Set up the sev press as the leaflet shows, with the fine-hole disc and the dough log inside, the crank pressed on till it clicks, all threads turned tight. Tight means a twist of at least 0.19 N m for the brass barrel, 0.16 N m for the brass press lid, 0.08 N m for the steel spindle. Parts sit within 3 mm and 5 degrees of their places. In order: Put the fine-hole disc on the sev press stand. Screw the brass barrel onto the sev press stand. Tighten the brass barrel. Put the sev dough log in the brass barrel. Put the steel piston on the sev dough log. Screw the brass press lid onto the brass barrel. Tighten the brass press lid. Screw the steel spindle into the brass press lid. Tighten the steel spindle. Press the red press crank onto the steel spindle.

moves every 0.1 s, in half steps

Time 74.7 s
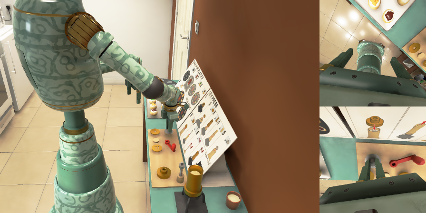C530 R524704545501600500536500407015e500614487 L473683588499600501551501414110e402638593

R510456442501488501500e522468432
R514452417500482503500e521458413
R515448400499478501500e513454404
R516448393499476501500e503450402
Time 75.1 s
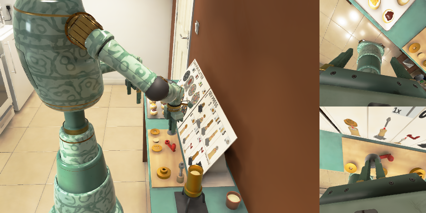C530 R526695529501600500547500412015e504606469 L473683588499600501551501414110e402638593

R518448392499472501500
R518450392499470501500
R518450389500470500500
R518452389501468501500
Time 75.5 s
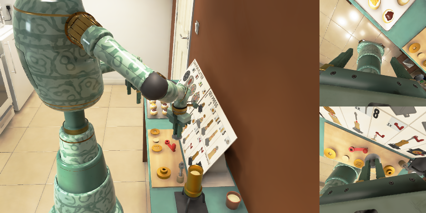C530 R531682502501600500567500426015e501593448 L473683588499600501551501414110e402638593

R518452389500468503500
R518452389499468501500
R519454390500468500500
R518456389500468500500
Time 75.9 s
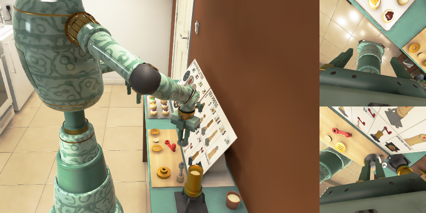C530 R535673480500600501582500443015e494580433 L473683588499600501551501414110e402638593

R518456386499470501500
R519456388497472500500
R519460388499472499500
R518464389500474500500
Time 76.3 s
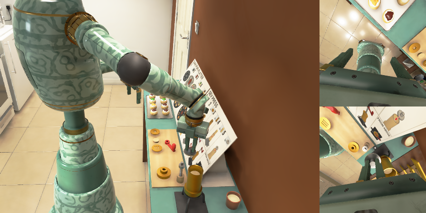C530 R539663452500600500594500465015e487569424 L473683588499600501551501414110e402638593

R516472393500478500500
R514482406500482500500
R511496435497488500500
R506508465497492500500
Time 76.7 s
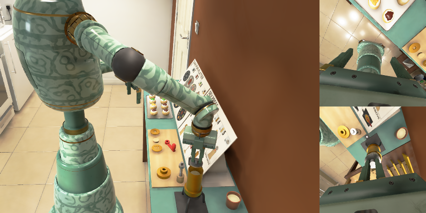C530 R542661435500600500597500476015e484565422 L473683588499600501551501414110e402638593

R501508486
R500502497
hold
hold
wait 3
